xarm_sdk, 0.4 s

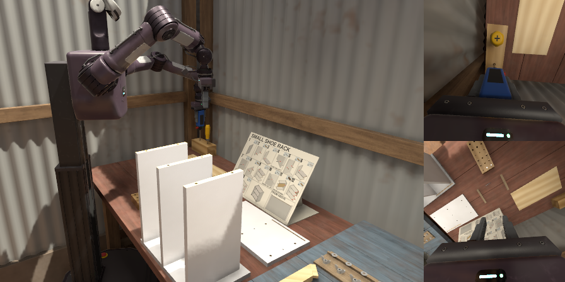R 487 -15 431, 1 0 -100, -2 100 0, 36. L 523 569 211, 0 0 -100, -89 -45 0, 42. Base. Camera 326 -1395 711, 13 94 -31, 99 -14 1
right.set_servo_cartesian([486.6, -15.1, 431.2, -179.9, 0.3, -178.6])
right.set_gripper_position(277)
left.set_servo_cartesian([523.2, 568.6, 210.8, 179.9, -0.1, -63.5])
left.set_gripper_position(323)
base.move(0.0, 0.0, 0.0)

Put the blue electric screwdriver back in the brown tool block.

right.set_servo_cartesian([486.6, -15.0, 431.2, -180.0, 0.3, -178.6])
left.set_servo_cartesian([522.5, 568.2, 174.7, 179.6, -0.1, -63.5])
left.set_gripper_position(246)
base.move(-0.2, -0.2, 0.0)
